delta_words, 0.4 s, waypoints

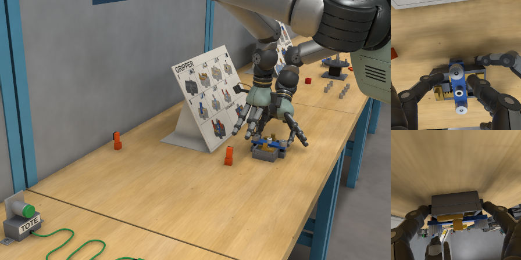R 280 589 1401, -24 73 -64, 91 -5 -41, 82, tips 0 -51 146, 23 103 129, 0 49 147, -23 102 129. L 218 539 1371, -2 100 1, 60 1 80, 34, tips 0 26 145, 23 -101 130, 0 -25 147, -23 -101 130. Base. Camera 619, 1 37 93, 100 -4 0

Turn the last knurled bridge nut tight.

R right 0 close 27t500510500i500499500m500493500r500500500 L right 1 down 12t500499500i500498498m500500500r500498498 B500500500
